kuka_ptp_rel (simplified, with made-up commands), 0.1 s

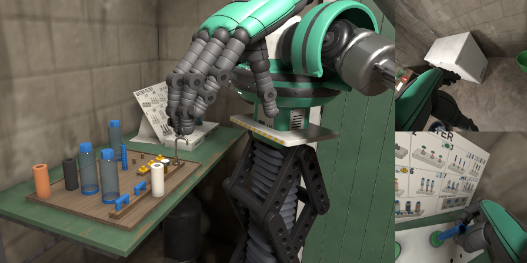R joints -43 19 86 91 34 -64 18, -77 -774 179, -1 -4 -100, 1 -100 4, 13, tips 15 32 124, 24 61 125, 7 61 125, -10 42 56, -22 42 51. L joints 21 70 16 112 72 -96 15, 418 426 462, 0 0 -100, -100 0 0, 96, tips 15 12 123, 21 -106 124, 4 -106 125, -13 -107 122, -28 -104 102. Torso joints 433. Base. Camera 587 703 542, -41 -86 -30, -90 43 1

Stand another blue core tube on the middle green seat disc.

R: PTP_REL {A1 0.27, A2 -0.22, A3 -0.35, A4 -0.39, A5 -0.22, A6 0.65, A7 -0.12}
R: GRIP(0.3)
L: PTP_REL {A1 -0.05, A2 -0.03, A3 0.07, A4 -0.02, A5 -0.01, A6 -0.01, A7 -0.04}
